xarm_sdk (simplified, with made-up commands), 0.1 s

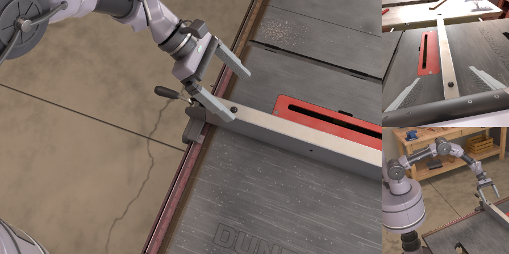R 575 -323 979, -5 -78 -63, -99 -3 12, 110. Camera 137 -400 1684, 42 17 -89, 37 -93 -1
arm.set_servo_cartesian([575.3, -323.0, 978.7, 169.5, -50.3, -80.1])
arm.set_gripper_position(850)

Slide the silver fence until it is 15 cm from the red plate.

arm.set_servo_cartesian([566.4, -324.8, 957.5, 169.1, -51.4, -86.8])
